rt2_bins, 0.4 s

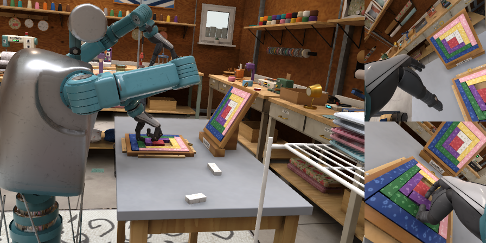R 409 -3 21, 2 11 -99, 96 -27 -1, 12, tips 17 28 107, 17 64 108, 6 44 63. L 510 114 312, 0 0 -100, -100 0 0, 96, tips 15 12 123, 21 -106 124, 4 -106 125. Base. Camera -106 -1160 411, 48 85 -23, 87 -48 8

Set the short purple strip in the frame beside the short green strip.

0 128 128 125 128 128 128 255 128 128 128 128 128 128 128 128 128 128 128 128 128 128 128 0 128 128 128 128 128 128 128 128 128 128 128 128
